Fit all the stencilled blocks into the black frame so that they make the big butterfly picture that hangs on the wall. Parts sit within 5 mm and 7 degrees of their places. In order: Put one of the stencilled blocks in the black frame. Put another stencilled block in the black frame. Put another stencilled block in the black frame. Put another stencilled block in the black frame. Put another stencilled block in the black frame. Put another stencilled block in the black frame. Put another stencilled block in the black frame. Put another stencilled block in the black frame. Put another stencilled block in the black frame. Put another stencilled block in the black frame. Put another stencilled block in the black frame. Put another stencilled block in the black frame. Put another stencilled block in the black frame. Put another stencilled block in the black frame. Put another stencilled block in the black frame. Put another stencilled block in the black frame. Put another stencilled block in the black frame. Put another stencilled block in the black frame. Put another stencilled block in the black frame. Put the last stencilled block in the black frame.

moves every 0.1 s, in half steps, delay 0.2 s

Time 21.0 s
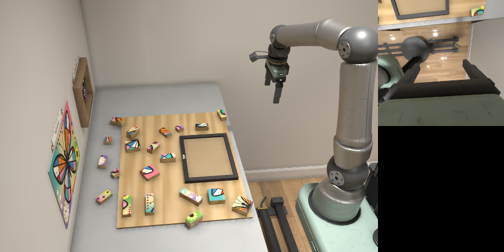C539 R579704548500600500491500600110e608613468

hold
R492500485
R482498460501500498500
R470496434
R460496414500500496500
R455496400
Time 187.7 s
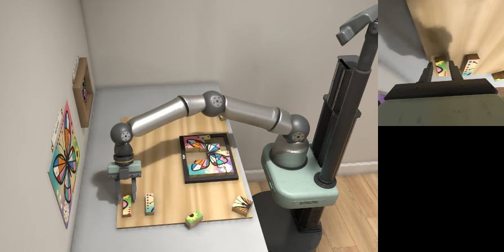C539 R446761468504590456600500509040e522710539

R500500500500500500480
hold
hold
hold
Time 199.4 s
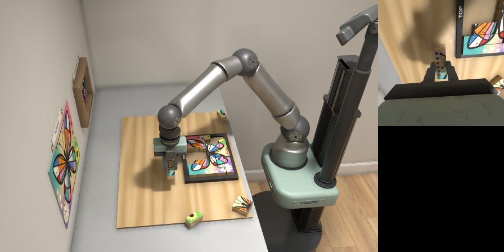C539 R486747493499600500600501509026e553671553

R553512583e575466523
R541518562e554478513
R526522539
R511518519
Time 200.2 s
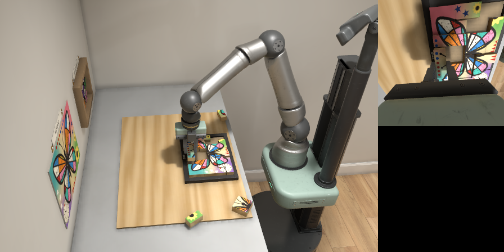C539 R502752518500600500600500509026e574660562

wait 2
R498502499
R498504499
R499506497
R499508497
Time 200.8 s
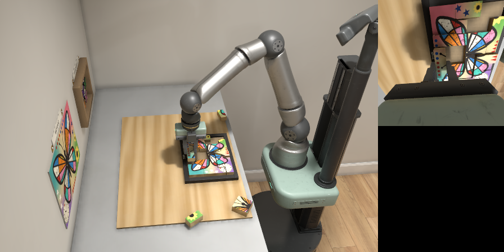C539 R502753518500600500600500509026e574660562

R500508500
R499508502
R499508502
R500510500
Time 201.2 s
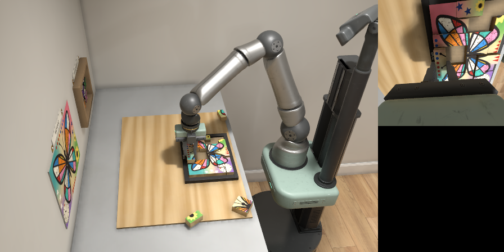C539 R502754518500600500600500509026e573660562

R502510501
R500512500
R500510500
R500510500
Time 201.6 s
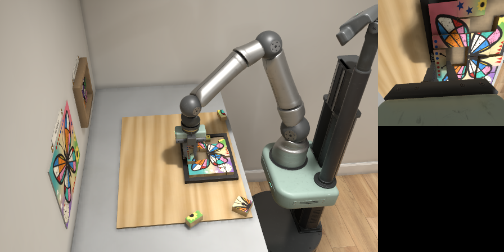C539 R502757518500600500600500509026e572661562

R500510500
R500510500
R501510498
R500508500
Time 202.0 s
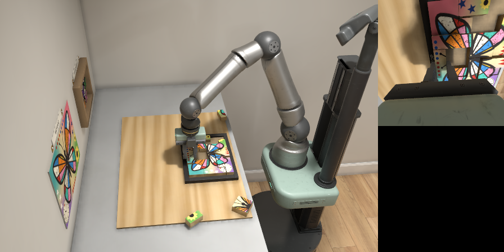C539 R502759518500600500600500509026e571661562

R498506499
R500504500
R500502500
hold
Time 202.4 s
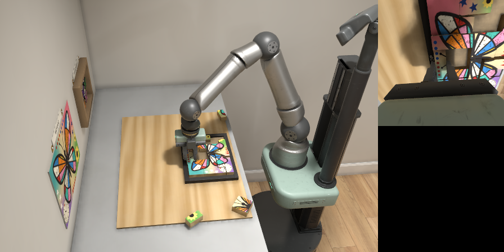C539 R502760518500600500600500509026e570662562

hold
R500500500500502500510
R500500500500500500508
hold
hold
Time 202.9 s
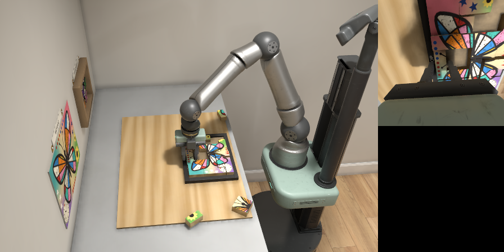C539 R502760518500600500600500509035e570662562

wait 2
R500488500
R499474497500500500534
R501460480500496500500e509496495
R502454459500492500500e502498492
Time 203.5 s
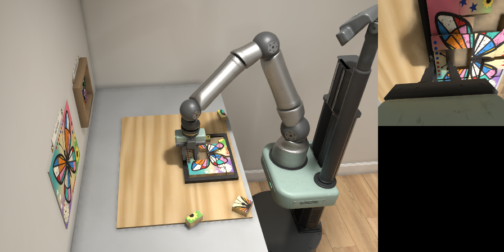C539 R502759518500600500600500509036e571661562

R504462428500486500500e485504481
R503476402500480500500e462514473
R505490389500474500500e449522468
R506498387500472500500e443528461
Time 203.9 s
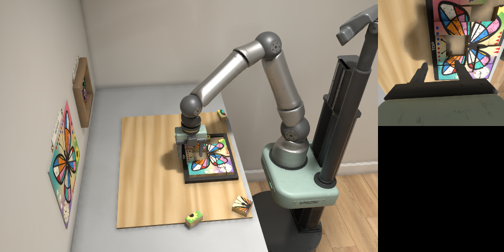C539 R502750506500600500598500517068e568662558

R504502386500470500500e442532454
R504502386500468500500e443534448
R506500387500468500500e446536443
R506502387500472500500e449540435
